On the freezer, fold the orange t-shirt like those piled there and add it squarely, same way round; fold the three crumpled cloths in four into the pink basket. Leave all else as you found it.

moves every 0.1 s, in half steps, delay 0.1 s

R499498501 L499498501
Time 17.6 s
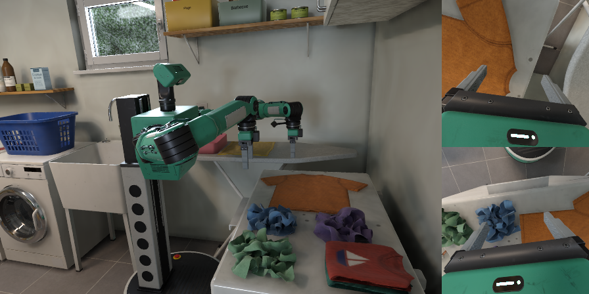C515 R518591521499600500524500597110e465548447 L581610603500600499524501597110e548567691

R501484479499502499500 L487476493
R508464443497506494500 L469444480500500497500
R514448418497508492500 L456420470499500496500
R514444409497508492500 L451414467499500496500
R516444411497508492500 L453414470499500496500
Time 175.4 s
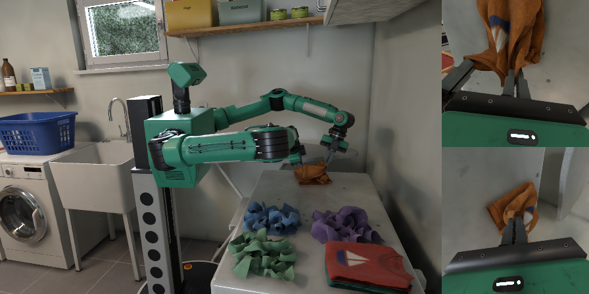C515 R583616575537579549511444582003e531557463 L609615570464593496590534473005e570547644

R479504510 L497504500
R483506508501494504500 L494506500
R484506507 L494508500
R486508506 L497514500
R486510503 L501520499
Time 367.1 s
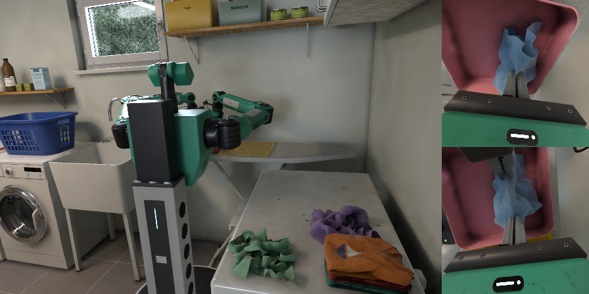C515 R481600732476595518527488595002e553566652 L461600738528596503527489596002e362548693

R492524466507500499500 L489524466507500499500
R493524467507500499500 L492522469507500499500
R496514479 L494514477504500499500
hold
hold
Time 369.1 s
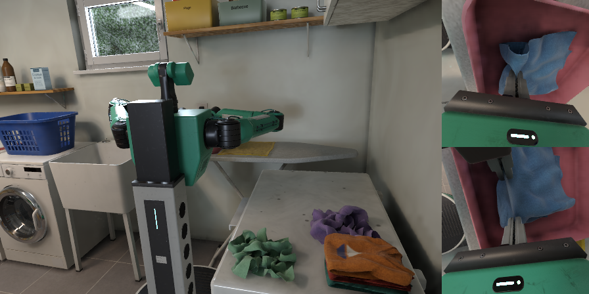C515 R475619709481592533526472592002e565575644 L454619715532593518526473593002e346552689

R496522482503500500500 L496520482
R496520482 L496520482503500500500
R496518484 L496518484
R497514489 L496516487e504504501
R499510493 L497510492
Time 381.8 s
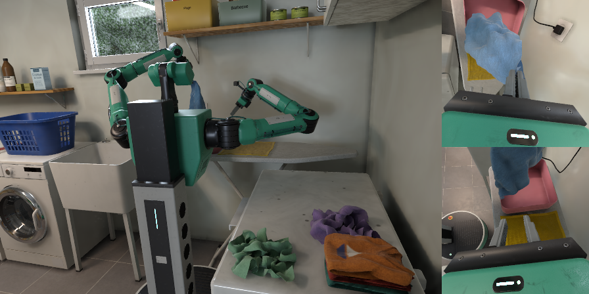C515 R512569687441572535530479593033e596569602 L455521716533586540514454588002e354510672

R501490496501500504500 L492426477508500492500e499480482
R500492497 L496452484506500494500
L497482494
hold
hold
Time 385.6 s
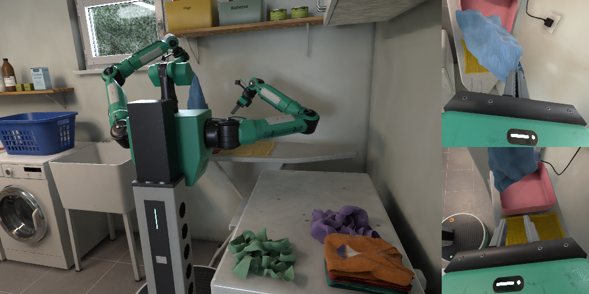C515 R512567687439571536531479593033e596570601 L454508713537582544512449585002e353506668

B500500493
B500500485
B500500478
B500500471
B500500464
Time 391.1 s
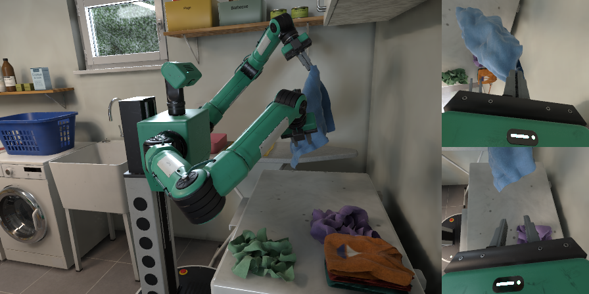C515 R563567495533571563594479473033e481570408 L586508554546582465585449491002e538506653

hold
hold
hold
hold
hold
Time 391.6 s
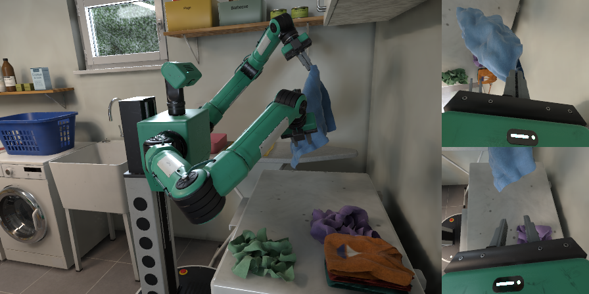C515 R563567495533571563594479473033e481570408 L586508554546582465585449491002e538506653

hold
hold
hold
hold
hold
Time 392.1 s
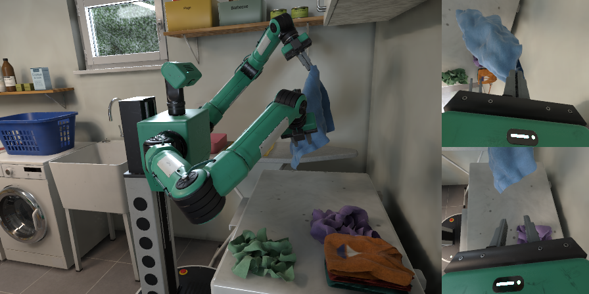C515 R563567495533571563594479473033e481570408 L586508554546582465585449491002e538506653

hold
hold
hold
hold
hold
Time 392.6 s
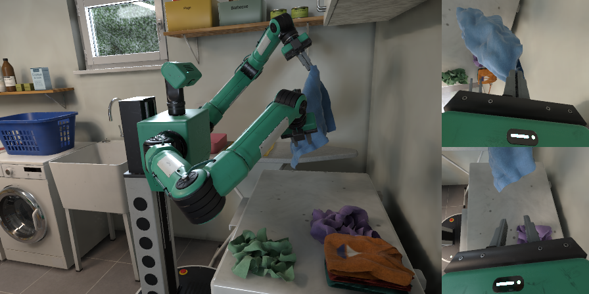C515 R563567495533571563594479473033e481570408 L586508554546582465585449491002e538506653

hold
hold
hold
hold
hold
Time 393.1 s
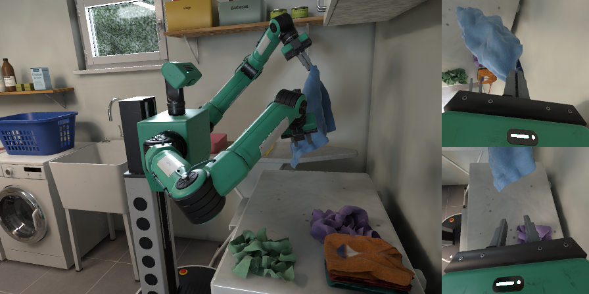C515 R563567495533571563594479473033e481570408 L586508554546582465585449491002e538506653

hold
hold
hold
hold
hold
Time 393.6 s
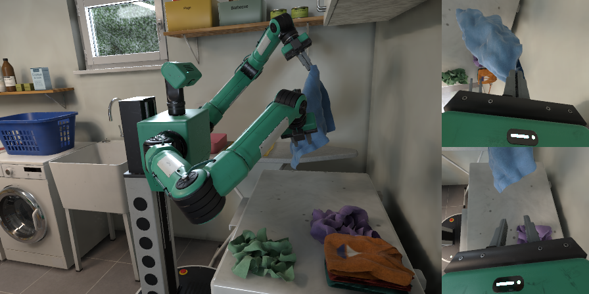C515 R563567495533571563594479473033e481570408 L586508554546582465585449491002e538506653

L497506506503514497500
L496512510506528494500
L497516514506534494500
L497518514506534494500
L497518511506534494500
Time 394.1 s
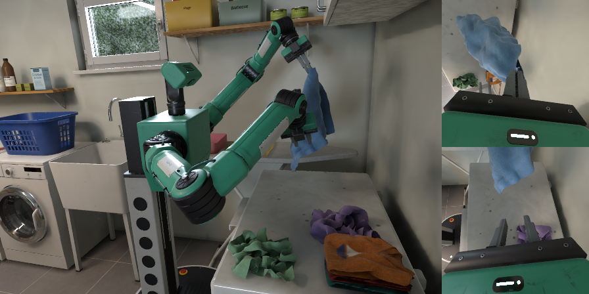C515 R563567495533571563594479473033e481570408 L586511556541582460580446474002e539510656

L496518510506534494500e511526517
L494516511506534494500e508524517
L494516511506536494500e511526514
L496516513506536494500
L496518513506534494500
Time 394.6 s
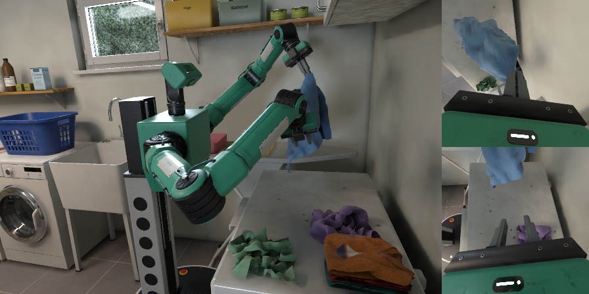C515 R563567495533571563594479473033e481570408 L586516558532582453565445448002e542517661

L496518513506534494500
L496516513506534494500
L496516513506534494500
L496518513506534494500e510520507
L494516514507534493500
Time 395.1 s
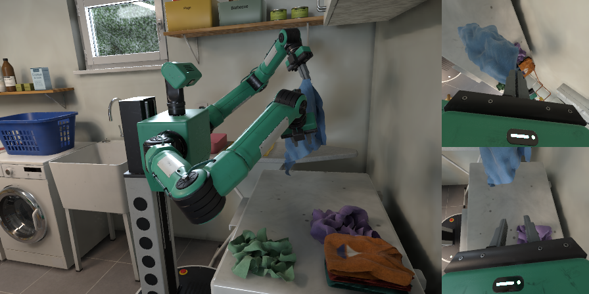C515 R563567495533571563594479473033e481570408 L585521561521583449542445428002e545524664

L494516514507534493500
L494518514506534494500
L496518513506534494500
L494516514506534494500
L494516514506534494500
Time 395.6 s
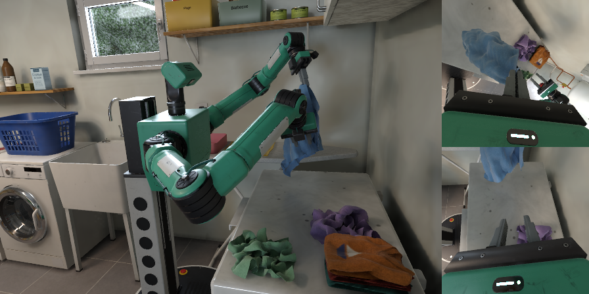C515 R563567495533571563594479473033e481570408 L585526565510585449515448416002e548529665

L494518514506534494500e507514499
L496518513506534494500
L496516516507534493500
L496516513506532494500
L497510508503520497500
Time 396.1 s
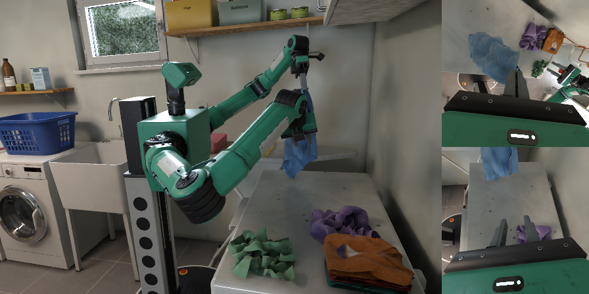C515 R563567495533571563594479473033e481570408 L584531568500588452485453413002e550533665

hold
hold
hold
L496498501
hold
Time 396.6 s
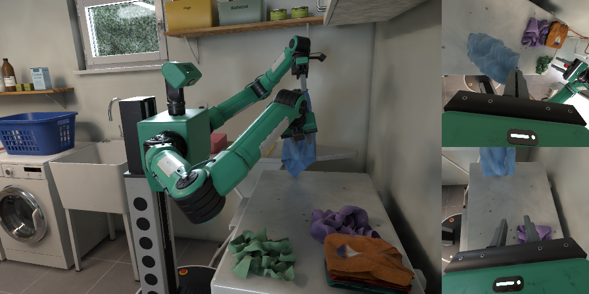C515 R563567495533571563594479473033e481570408 L584532569497588453480453414002e551534665

hold
hold
hold
hold
hold
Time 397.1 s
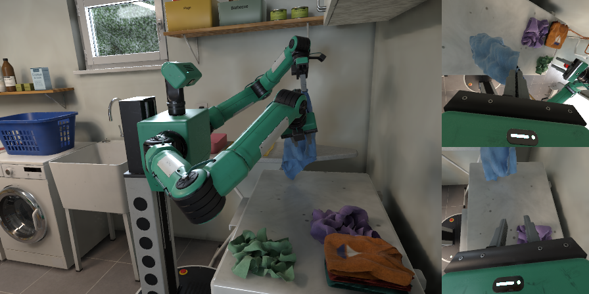C515 R563567495533571563594479473033e481570408 L584532569497588453480453414002e550534665

hold
hold
hold
hold
hold
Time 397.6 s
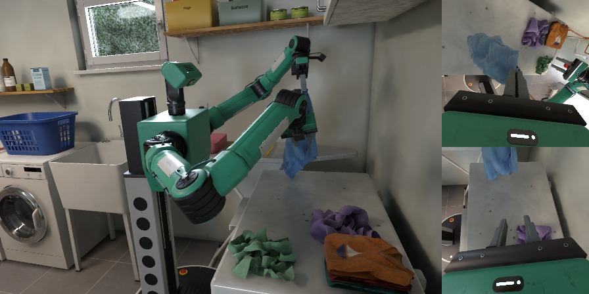C515 R563567495533571563594479473033e481570408 L584532569497588453480453414002e550534665

hold
hold
hold
hold
hold
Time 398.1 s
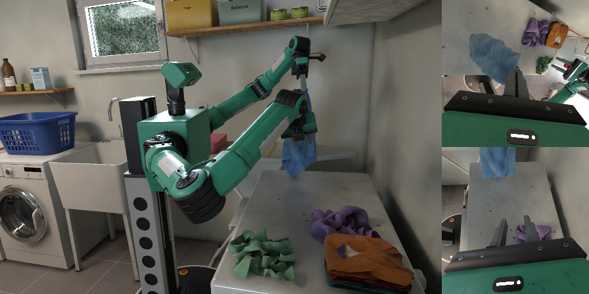C515 R563567495533571563594479473033e481570408 L584532569497588453480453414002e550534665

hold
hold
hold
hold
hold
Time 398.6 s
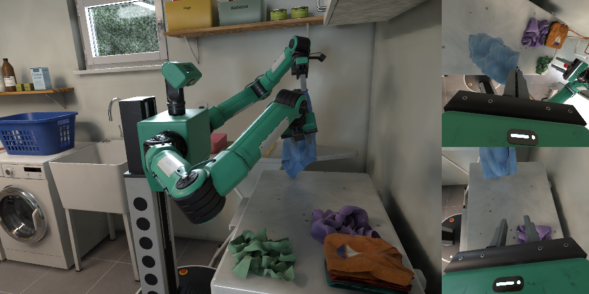C515 R563567495533571563594479473033e481570408 L584532569497588453480453414002e550534665

hold
hold
hold
hold
hold
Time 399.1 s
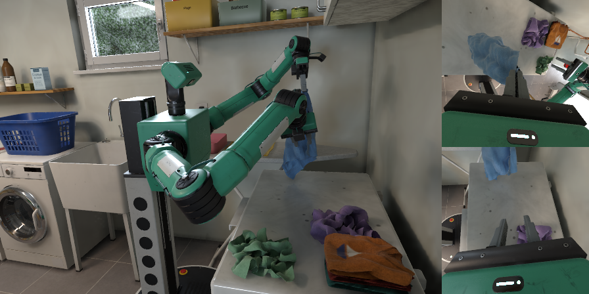C515 R563567495533571563594479473033e481570408 L584532569497588453480453414002e550534665

hold
hold
hold
hold
hold
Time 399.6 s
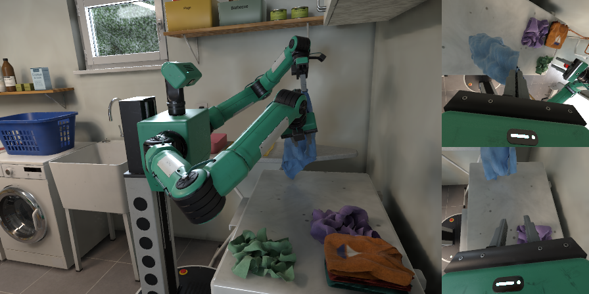C515 R563567495533571563594479473033e481570408 L584532569497588453480453414002e550534665

hold
hold
hold
hold
hold
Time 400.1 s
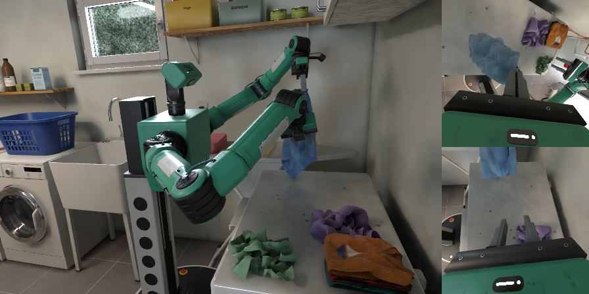C515 R563567495533571563594479473033e481570408 L584532569497588453480453414002e550534665

hold
hold
hold
hold
hold
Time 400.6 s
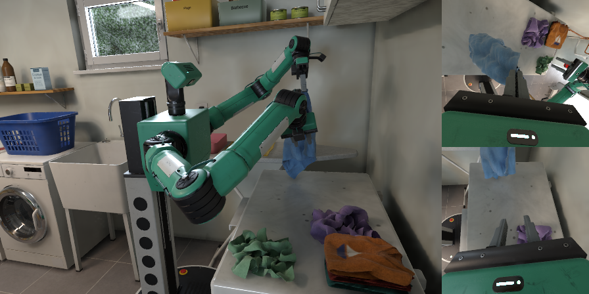C515 R563567495533571563594479473033e481570408 L584532569497588453480453414002e550534665

hold
hold
hold
hold
hold
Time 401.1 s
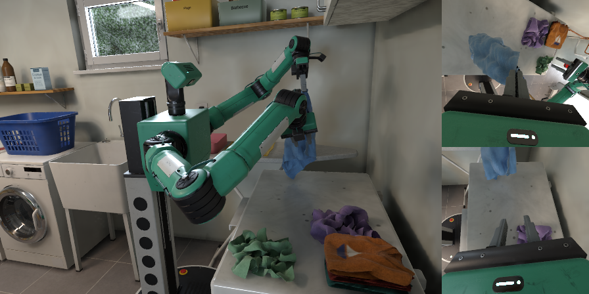C515 R563567495533571563594479473033e481570408 L584532569497588453480453414002e550534665

hold
hold
hold
hold
R508510525504502501500
R517520551510502504500
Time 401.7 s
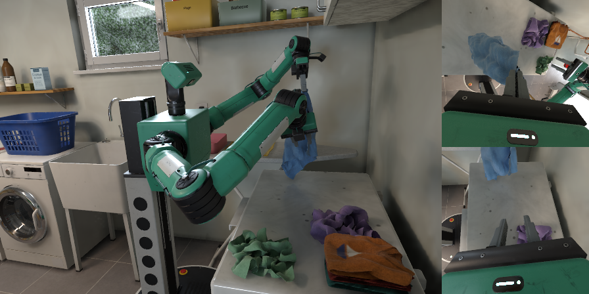C515 R563567495533571563594480473033e481570408 L584532569497588453480453414002e550534665

R524526564513502504500
R525526562513504504500
R523526562513504504500
R521524564513504504500
R523524562514502503500
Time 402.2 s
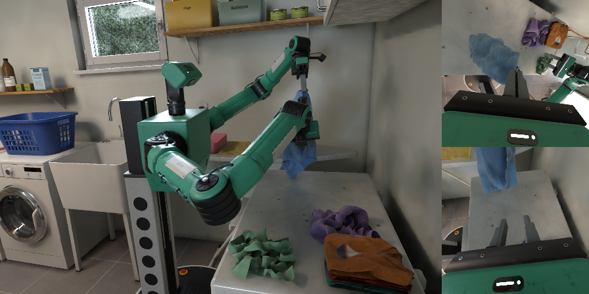C515 R570574511532565569594487469033e490574412 L584532569497588453480453414002e551534665

R524526561513502504500
R523526559514504506500e537520525
R520522557513504504500e533516524
R511514537
R503502514503500500500
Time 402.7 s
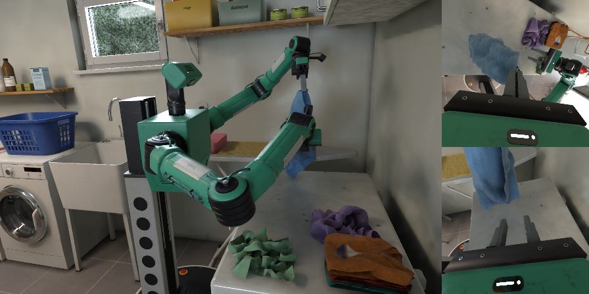C515 R576581526531558575594495465033e499579419 L584532569497588453480453414002e550534665

hold
hold
hold
hold
hold
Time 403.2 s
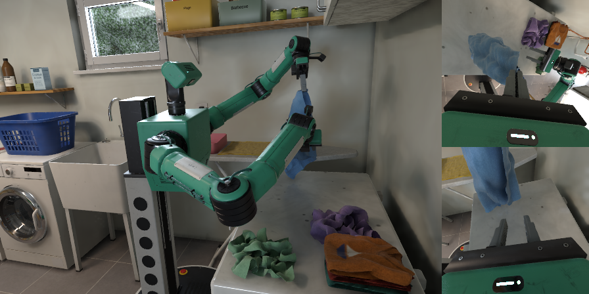C515 R576581527531557576594495465033e501579420 L584532569497588453480453414002e550534665

R499498499
hold
hold
R497498500
hold
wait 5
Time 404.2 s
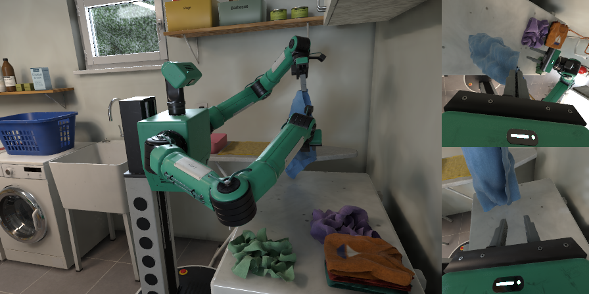C515 R576581526531557576594495465033e500579419 L584532569497588453480453414002e550534665

hold
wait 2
R504494501499488501500
R508488503497474500500
R511484506497466500500
R513486504497466500500
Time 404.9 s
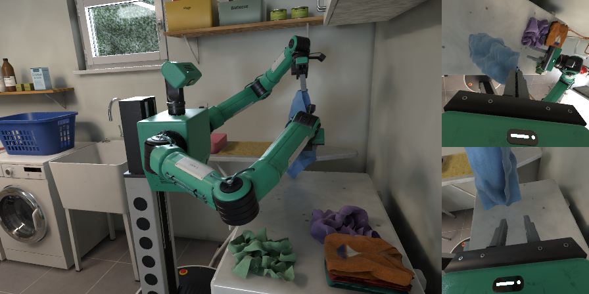C515 R577580527524558578596495474033e503580422 L584532569497588453480453414002e550534665

R513484504497466500500
R510484504496466501500
R508484503494466500500
R510486501496470499500
R506490500499480499500
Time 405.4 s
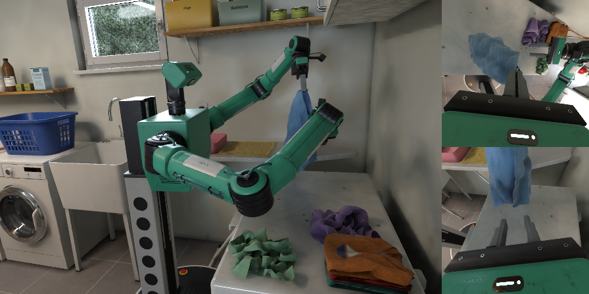C515 R581576527499561579600495505033e514579431 L584532569497588453480453414002e550534665

R500496500
R497498500500500500500
hold
hold
hold
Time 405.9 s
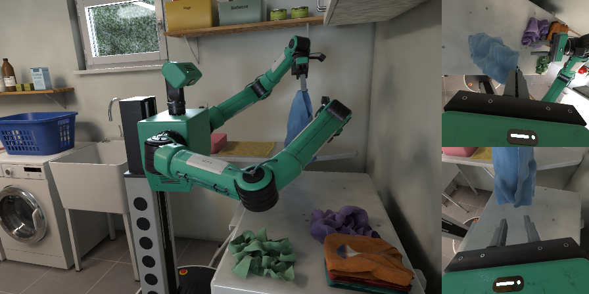C515 R582575527492561579599495513033e517578434 L584532569497588453480453414002e550534665

hold
hold
hold
hold
hold
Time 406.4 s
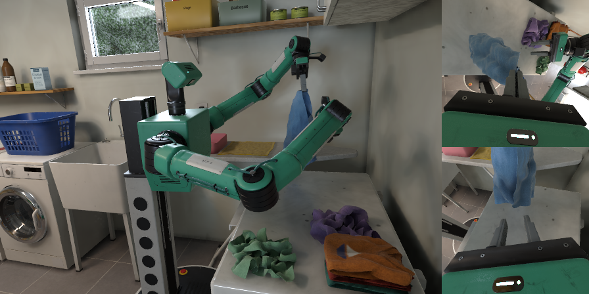C515 R582575527493561579599495513033e517578434 L584532569497588453480453414002e550534665

hold
R493508510507508501500
R490516521513518501500
R489520525518522501500
R489518525518522501500
R490520524518522501500
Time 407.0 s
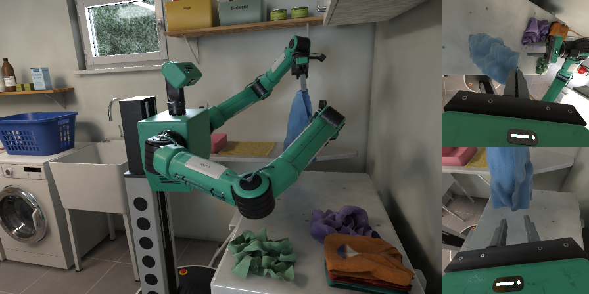C515 R581578531500555583600495503033e513583432 L584532569497588453480453414002e550534665

R492520525517522500500
R489520525517522500500
R489518525518522501500
R489518525518522501500e477524486
R490518521517522500500
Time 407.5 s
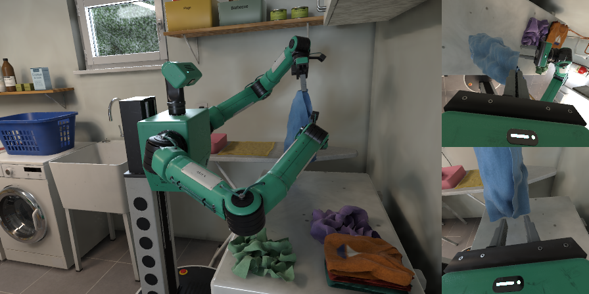C515 R579584538517541589598497482033e507592427 L584532569497588453480453414002e550534665

R493510513511514500500
hold
R499498501
hold
hold
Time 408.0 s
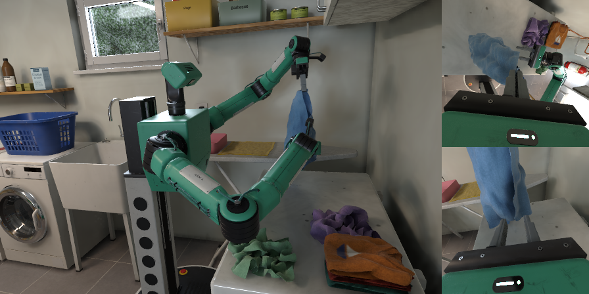C515 R578587541526534590596500472033e504595425 L584532569497588453480453414002e550534665

R497498500
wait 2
R500504511504508499500
R503510520507516499500
R503514525508518497500
R503512525507518496500
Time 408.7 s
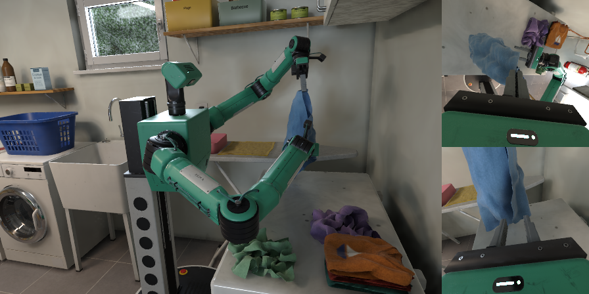C515 R578588543533531589594500465033e504595425 L584532569497588453480453414002e550534665

R504510524506512497500
R504504521
R506504520
R504502518
R504504518
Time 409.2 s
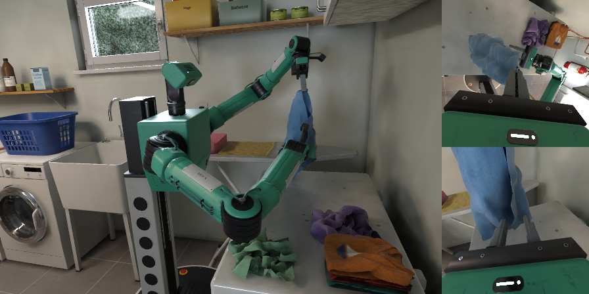C515 R580591549539528588591500459033e506595427 L584532569497588453480453414002e550534665

R506502517
R503502511
hold
hold
R497496500500500500489
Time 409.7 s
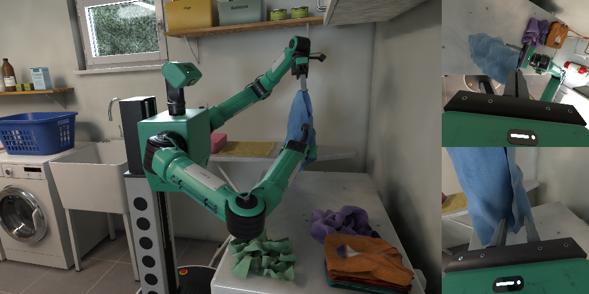C515 R582592552539528588591500459033e508595429 L584532569497588453480453414002e550534665

hold
R497498500
hold
R497498500500500500489
hold
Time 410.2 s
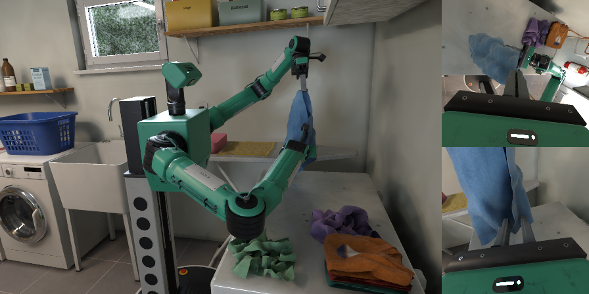C515 R581591552539528588591500459012e508595429 L584532569497588453480453414002e550534665

R497498500500500500495
R497498500501500499495
R497498500501500499495
hold
hold
